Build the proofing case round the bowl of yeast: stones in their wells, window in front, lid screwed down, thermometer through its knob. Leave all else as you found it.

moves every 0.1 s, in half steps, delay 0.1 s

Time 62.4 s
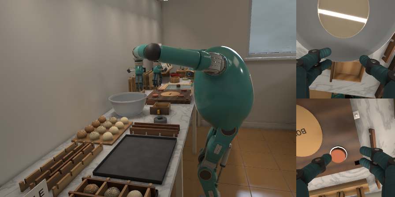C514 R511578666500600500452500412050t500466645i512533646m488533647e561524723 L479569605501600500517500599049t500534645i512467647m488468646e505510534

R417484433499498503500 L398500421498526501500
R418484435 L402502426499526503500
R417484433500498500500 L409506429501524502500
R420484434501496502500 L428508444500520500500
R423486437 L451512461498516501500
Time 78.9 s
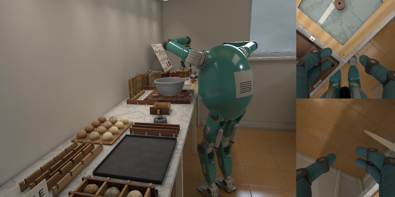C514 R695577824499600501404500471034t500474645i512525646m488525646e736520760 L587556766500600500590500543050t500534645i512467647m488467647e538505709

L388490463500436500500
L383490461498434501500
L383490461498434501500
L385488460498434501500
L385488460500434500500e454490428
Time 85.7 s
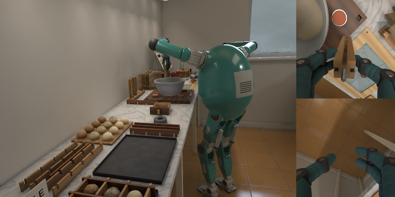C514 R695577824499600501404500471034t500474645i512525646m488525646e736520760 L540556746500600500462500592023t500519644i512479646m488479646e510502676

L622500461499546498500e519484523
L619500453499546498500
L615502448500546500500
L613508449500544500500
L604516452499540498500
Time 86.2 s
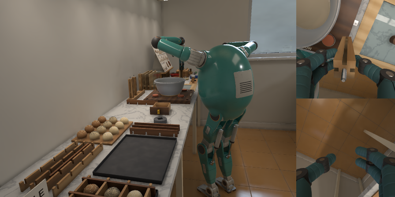C514 R695577824499600501404500471034t500474645i512525646m488525646e736520760 L572557734499600500505500600023t500519644i512479646m488479646e516499683

L589522458499534498500
L560528471499522498500
L531530486499512498500
L511522494
hold
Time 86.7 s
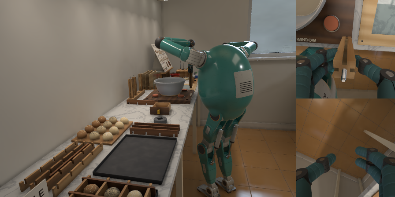C514 R695577824499600501404500471034t500474645i512525646m488525646e736520760 L589564727500600500527500596023t500519644i512479646m488479646e522500693

hold
hold
hold
L501504502498502501500
L501508502496504500500t500471486i500525489m500526489
L501510502
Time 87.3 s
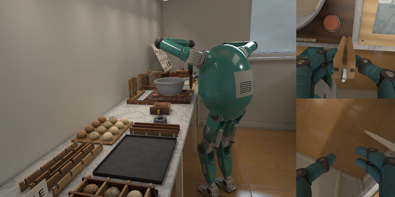C514 R695577824499600501404500471034t500474645i512525646m488525646e736520760 L589565727500600499528501596023t500519644i512479646m488479646e522501694

L501510502498502501500
L500510500498502501500e503498503
L500510500
L500510500
L502510499
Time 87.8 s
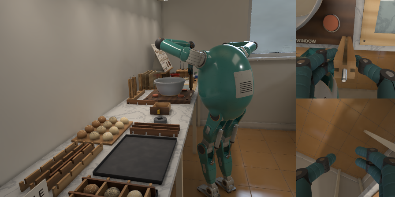C514 R695577824499600501404500471034t500474645i512525646m488525646e736520760 L590567727500600497530503595023t500519645i512479646m488480646e523502695

L500510500
L500510500
L499512498
L499512498
L500510500
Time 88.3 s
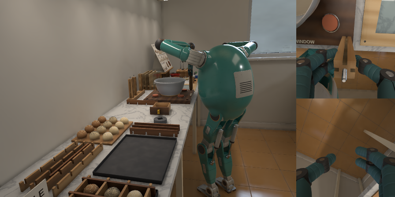C514 R695577824499600501404500471034t500474645i512525646m488525646e736520760 L590570727500600497530503595023t500519645i512479646m488480646e523503696

L501508502
L500510500
L500510500
L500510500
L500500500
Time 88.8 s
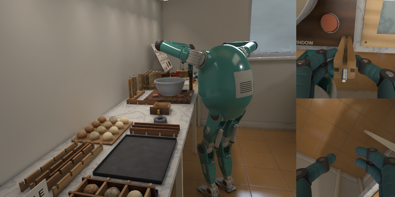C514 R695577824499600501404500471034t500474645i512525646m488525646e736520760 L590573727500600497530503595023t500519645i512479646m488480646e523505696

hold
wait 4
Lt500476490i500520492m500521492
Lt500491497i500508498m500508498
Lt500501500i500499500m500499500
Lt500502500i500498500m500498500
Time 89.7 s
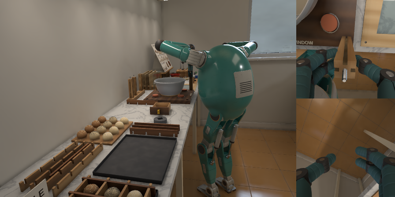C514 R695577824499600501404500471034t500474645i512525646m488525646e736520760 L590573727500600497530503595024t500520645i512479646m488479646e523505696

Lt500503500i500497500m500497500
Lt500503500i500496500m500496500
Lt500507500i500494500m500494500
Li500496500
hold
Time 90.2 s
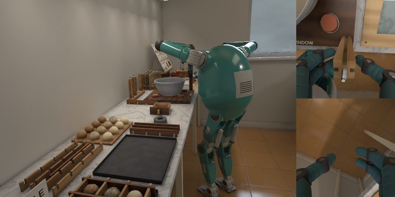C514 R695577824499600501404500471034t500474645i512525646m488525646e736520760 L590573727500600497530503595036t500527645i512473646m488473646e523505696

hold
L500498500
L500482500i500499500
L498460501500498500500
L484442504500490500500
L462432508500478500500t500504500i500496500m500496500
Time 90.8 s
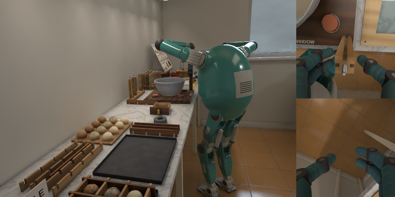C514 R695577824499600501404500471034t500474645i512525646m488525646e736520760 L589569727500600497529503596041t500529645i512471646m488471646e523503695

L427444515500464500500t500506500i500495500m500495500
L393462521500454500500
L377476525501452502500
L373480526501452502500
L373482526501452502500e472500442
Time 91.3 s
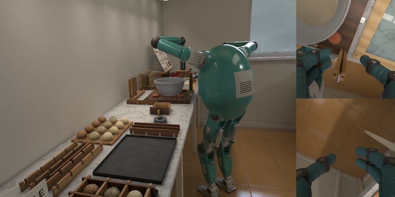C514 R695577824499600501404500471034t500474645i512525646m488525646e736520760 L568556731501600498496502600051t500535645i512467646m488467646e514499680

L372484524501452502500e477502451
L375484526501454502500e484502463
L373488526501454502500
L374484528501452504500
L373488526501452502500
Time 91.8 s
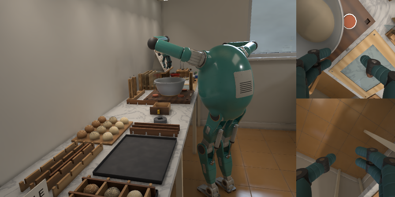C514 R695577824499600501404500471034t500474645i512525646m488525646e736520760 L534551738502600499454502589052t500535645i512467646m488467646e508500668

L373488526501452502500
L373490526501452504500
L375492526501452504500
L375496526501452502500
L390500524501456502500
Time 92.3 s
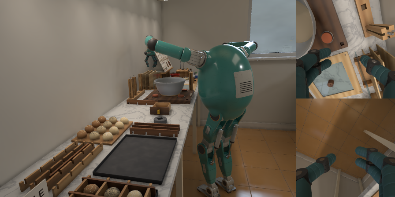C514 R695577824499600501404500471034t500474645i512525646m488525646e736520760 L499548745501600500419501559052t500535645i512466646m488467646e508503671

L404506523501460504500
L428514519501468504500
L456522512501476504500
L477520507501486502500
L491510504501494502500
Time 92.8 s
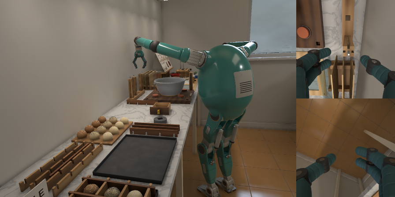C514 R695577824499600501404500471034t500474645i512525646m488525646e736520760 L477551749501600501404501529052t500535645i512466646m488467646e514507686

hold
hold
hold
hold
L505516507t500497500i500503500m500503500
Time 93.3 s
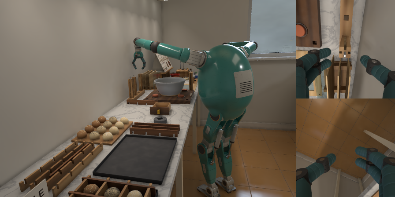C514 R695577824499600501404500471034t500474645i512525646m488525646e736520760 L475552749500600501404500526052t500535645i512466646m488467646e514508687

L507534512500502500500t500494500i500504500m500504500
L505550513t500497500i500503500m500503500
L503554507t500498500
L501554504t500487497i500510498m500510498
L500550500t500498500i500503500m500503500
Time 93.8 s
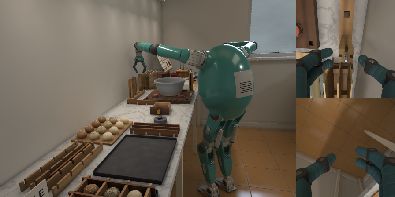C514 R695577824499600501404500471034t500474645i512525646m488525646e736520760 L476563752500600501404500527044t500531645i512470646m488470646e513512687

L500546500t500493499i500506499m500506499
L500538500t500505502i500497501m500497501
L500520500
Lt500504501i500497501m500497501
L499500498
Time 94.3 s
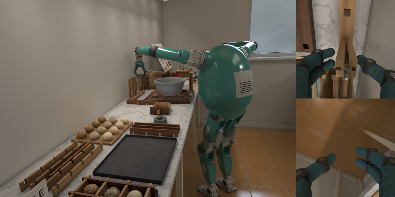C514 R695577824499600501404500471034t500474645i512525646m488525646e736520760 L476572752500600501404500527038t500528646i512473646m488473646e511517685

Lt500495500i500504500m500504500
Lm500505500
Lt500495500i500504500m500505500
Lt500495500i500504500m500505500
Lt500495500i500504500m500505500
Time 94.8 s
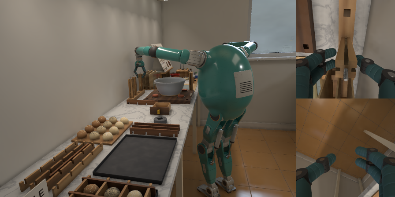C514 R695577824499600501404500471034t500474645i512525646m488525646e736520760 L476572752500600501404500527030t500524646i512476646m488477647e511517685

Lt500498500i500504500m500505500
Lt500494498i500503499m500504499
Lt500482493i500512496m500513495
Lt500471486i500521492m500521491
Lt500468483i500524490m500524489
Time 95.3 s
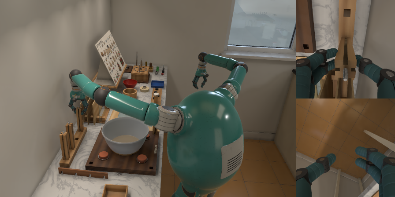C527 R604711717499600501412500452034t500474645i512525646m488525646e657654663 L405706601500600501400500507024t500521645i512479646m488480647e452651542

Li500525490m500525489
hold
Lt500470484
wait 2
L500480500
L500458502
L504436501
L512428502
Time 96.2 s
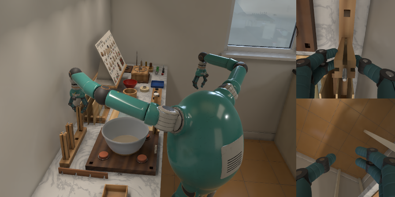C527 R604711717499600501412500452034t500474645i512525646m488525646e657653663 L405702601500600501400500507023t500519645i512479646m488480646e453649543

L539448504
L570480506e492468449
L590502504
L598508505
L598514507
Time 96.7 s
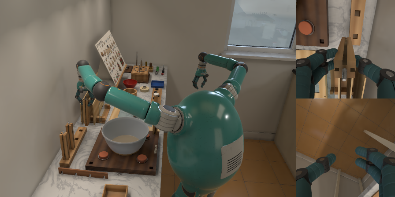C527 R604711717499600501412500452034t500474645i512525646m488525646e657654663 L418692602499600501400499507023t500519645i512479646m488480646e453641535

L592518506
L576520505
L551520504
L527516502
hold
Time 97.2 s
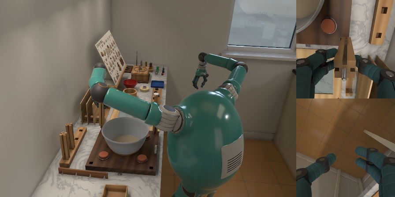C527 R604711717499600501412500452034t500474645i512525646m488525646e657654663 L440697603499600500400499507023t500519645i512479646m488480646e452640529

hold
hold
L500502502500502498500
L503504504500504498500
L503506506499506496500
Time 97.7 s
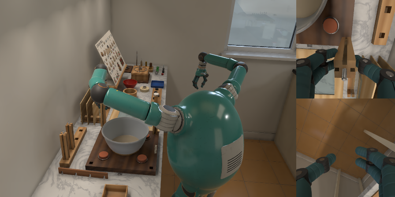C527 R604711717499600501412500452034t500474645i512525646m488525646e657653663 L441698604500600501400500507023t500519645i512479646m488480646e452640529

L503508506499506496500
L503510506500506498500
L503510504
L500510502
L500510500
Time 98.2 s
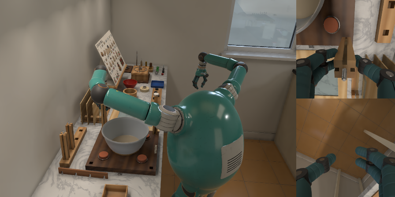C527 R604711717499600501412500452034t500474645i512525646m488525646e657653663 L442700605502600500401502512023t500519645i512479646m488480646e451642531

L500510500
L500512500
L500512500
L500510500
L500510500
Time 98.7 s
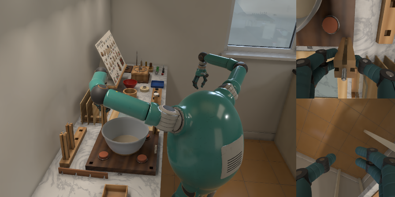C527 R604711717499600501412500452034t500474645i512525646m488525646e657654663 L442703605502600500401502512023t500519645i512479646m488480646e451643531

L500510500
L502512500
L502512498
L500512498
L500510500t500471485i500526489
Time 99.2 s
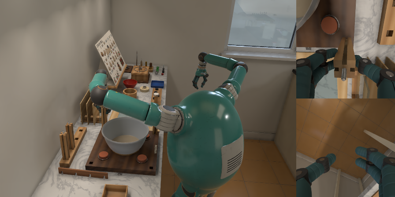C527 R604711717499600501412500452034t500474645i512525646m488525646e657653663 L442706605502600500401502512023t500519644i512479646m488480646e451644531

L500500500
hold
hold
hold
hold
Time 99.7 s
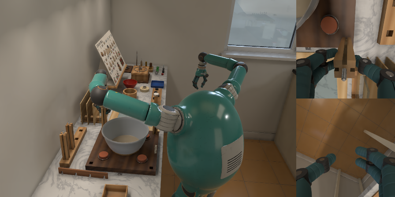C527 R604711717499600501412500452034t500474645i512525646m488525646e657654663 L441706605502600500401502512023t500519644i512479646m488480646e451644531

hold
Lt500476489i500521492m500521492
Lt500491497i500508498m500508498
Lt500501500i500499500m500499500
Lt500502500i500498500m500498500
Lt500502500i500497500m500497500
Lt500503500i500496500m500496500
Lt500507500i500494500m500494500
Li500496500
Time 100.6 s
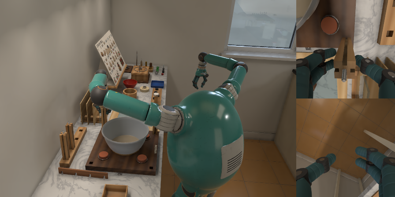C527 R604711717499600501412500452034t500474645i512525646m488525646e657654663 L442706605502600500401502512032t500524645i512475646m488476647e451644531

hold
hold
L500498500m500499500
L500480500
L500458500
L500430500
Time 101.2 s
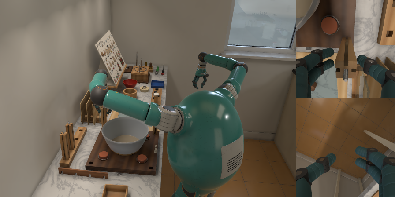C527 R604711717499600501412500452034t500474645i512525646m488525646e657654663 L442705605502600500401502512041t500529645i512472646m488471647e451644531

L497412496
L484418472
L467438440500498500500t500504500i500496500m500496500
L453460416t500506500i500494500m500495500
L447478407500498500500i500495500
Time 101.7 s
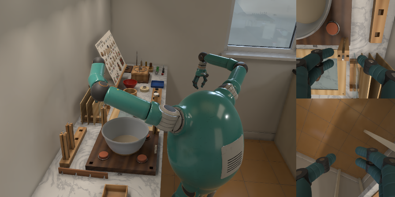C527 R604711717499600501412500452034t500474645i512525646m488525646e657653663 L438686599502600500401502511042t500530645i512471646m488471647e452637525

L447492405
L447496405498498500500
L447500405t500500501
L447500405500498502500
L447502403e512502433
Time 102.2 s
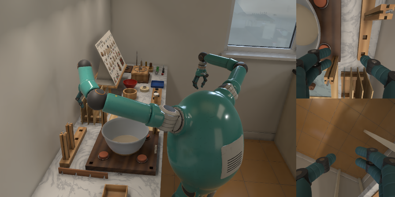C527 R604711717499600501412500452034t500474645i512525646m488525646e657653663 L424682573502600500400502510052t500535645i512466646m488467647e452637505

L449504403500498500500e515500439
L447504405500498500500e514502447
L447506405
L449508407498498502500
L452508412
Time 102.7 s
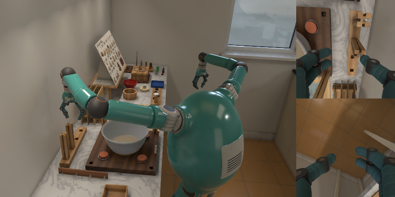C527 R604711717499600501412500452034t500474645i512525646m488525646e657654663 L410684547502600501400502508051t500535646i512466646m488467647e456638489

L461510433
L475512455500498500500
L486508478
L497502492
hold
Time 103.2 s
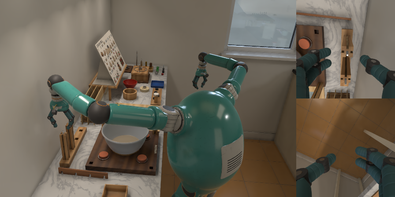C527 R604711717499600501412500452034t500474645i512525646m488525646e657654663 L401686531501600501400501507051t500535646i512466646m488467647e458640484

hold
L497518509t500497500i500503500m500502500
L496536515t500494499m500504500
L498550512500502500500t500496500m500503500
L499554506t500495499i500503500m500504500
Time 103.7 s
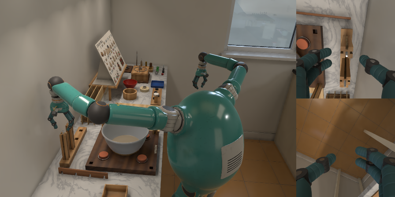C527 R604711717499600501412500452034t500474645i512525646m488525646e657654663 L401690533501600501400501506047t500532646i512468646m488468647e457640484

L500554502t500485496i500512498m500512498
L500550500t500497500i500502500m500502500
L500544500t500503501i500500501
L500538500i500497501
L500522500
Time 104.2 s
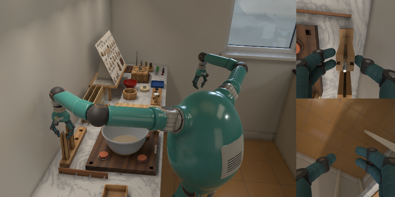C527 R604711717499600501412500452034t500474645i512525646m488525646e657654663 L401703534501600501400501507034t500525645i512473646m488474646e457643484

L500506500
hold
Lt500496500i500504500m500504500
Lt500495500i500505500m500505500
Lt500495500i500505500m500505500
Lt500495500i500505500m500505500
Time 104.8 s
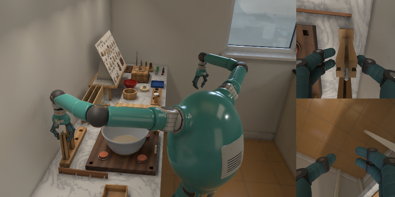C527 R604711717499600501412500452034t500474645i512525646m488525646e657653663 L401706534501600501400501507034t500526645i512475647m488475647e457643484

Lt500495500i500505500m500505500
Lt500495500i500505500m500505500
Lt500499500i500501500m500501500
Lt500487495i500510497m500509497
Lt500475489i500519493m500518493
Lt500468483i500526489m500525489
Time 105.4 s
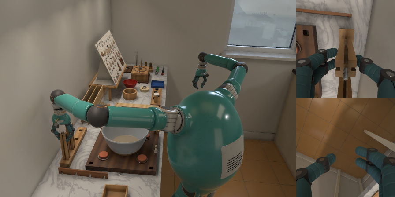C527 R604711717499600501412500452034t500474645i512525646m488525646e657654663 L401706534501600501400501507026t500522646i512479647m488479647e457643484

hold
Lt500469484i500527488m500525489
L500500500
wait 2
L500480500
L500460500
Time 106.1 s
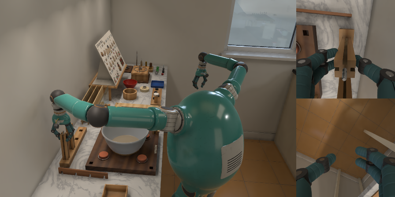C527 R604711717499600501412500452034t500474645i512525646m488525646e657654663 L401706533501600501400501507023t500520645i512479647m488480646e457643484

L502436500
L514426496
L547448487
L580480480
L597502473
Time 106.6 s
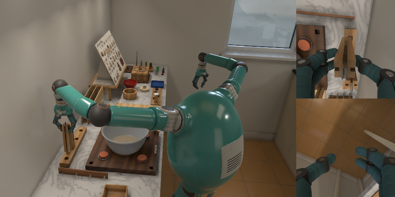C527 R604711717499600501412500452034t500474645i512525646m488525646e657653663 L407692532500600501400500507023t500520645i512479647m488480646e459641480

L599512473
L593516476
L584518479e541504449
L564520484
L541520490
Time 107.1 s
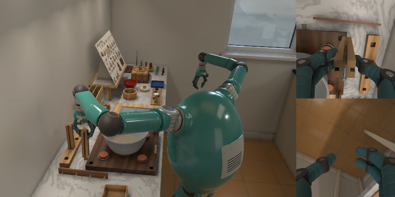C527 R604711717499600501412500452034t500474645i512525646m488525646e657653663 L432695525500600501400500507023t500520645i512479647m488480646e472640463

L519514493499500496500
hold
hold
hold
L501504504500502498500
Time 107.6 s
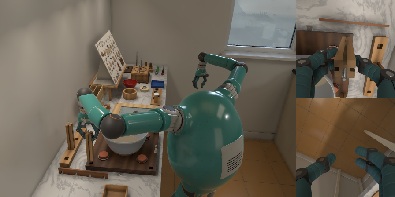C527 R604711717499600501412500452034t500474645i512525646m488525646e657653663 L435698524501600501400501507023t500520645i512479647m488480646e475640460

L501508506500504498500
L501508508500504498500
L501508506500504498500
L501510504
L500510502
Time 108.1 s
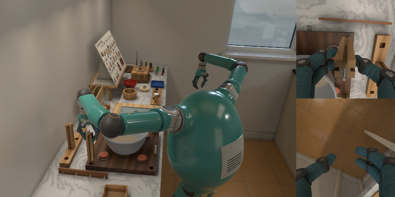C527 R604711717499600501412500452034t500474645i512525646m488525646e657653663 L436700526503600501401503510023t500520645i512479647m488480646e473640461

L500510500
L500510500
L500500500
hold
hold
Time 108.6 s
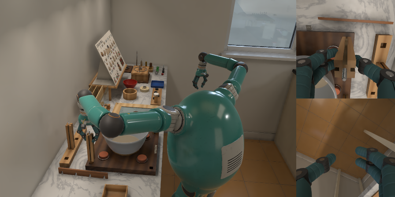C527 R604711717499600501412500452034t500474645i512525646m488525646e657653663 L436701526503600501401503510023t500520645i512479646m488480646e473640461

hold
hold
hold
Lt500470485
hold
L500502500
L500504500
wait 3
L500502498
L500500498
L498500500
L498498502
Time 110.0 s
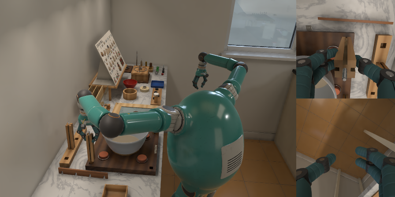C527 R604711717499600501412500452034t500474645i512525646m488525646e657653663 L436701526503600501401503510023t500520645i512479646m488480646e473640461

L501498504
L503500504
L502504502
L500506500
hold
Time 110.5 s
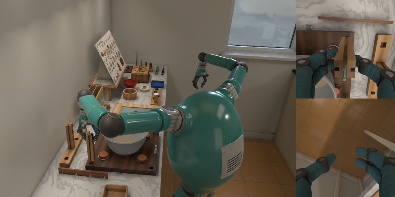C527 R604711717499600501412500452034t500474645i512525646m488525646e657653663 L436701526503600501401503510023t500520645i512479646m488480646e473640462

L500506498
L499504496
L501502496
hold
L503500495
L501498496
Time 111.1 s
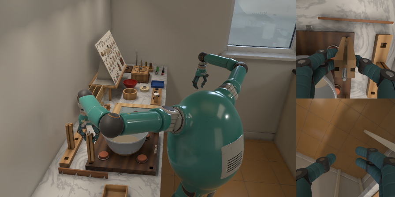C527 R604711717499600501412500452034t500474645i512525646m488525646e657653663 L436701526503600501401503510023t500520645i512479646m488480646e473640461

hold
L496498499
L496498499
L498500500
L500504500
